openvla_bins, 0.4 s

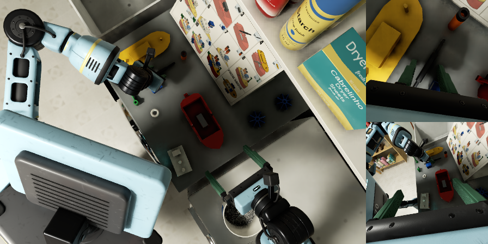R 116 105 745, -51 -56 65, 83 -52 21, 110. L -94 -179 1068, 26 -27 93, 80 60 -5, 45. Base. Camera 1069, 0 -8 -100

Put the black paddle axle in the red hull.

128 128 128 128 128 128 255 129 128 131 128 128 128 105 128 128 128
